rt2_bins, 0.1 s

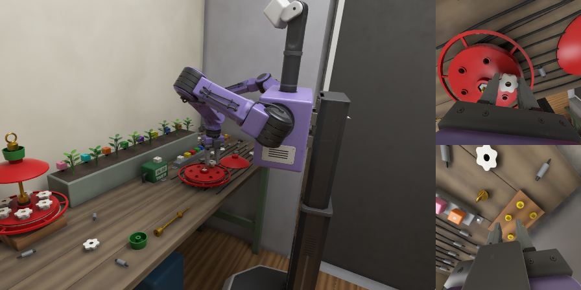R 497 -619 878, 0 0 -100, 57 -82 0, 31. L 350 -70 878, 0 0 -100, -71 -70 0, 37. Base. Camera -5 1071 1381, 26 -91 -33, -95 -30 5

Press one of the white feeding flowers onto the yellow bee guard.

0 128 128 128 128 128 128 170 128 128 123 128 128 128 255 128 128 128
